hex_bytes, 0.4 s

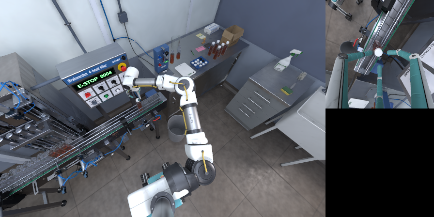R -223 872 631, -9 99 12, -58 -14 80, 54, tips 0 -33 199, 29 16 199, -29 17 199. Base. Camera 1999, 0 86 51, 100 0 0

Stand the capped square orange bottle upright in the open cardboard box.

8027F099E800800800B05800800800800800800800800800800800800
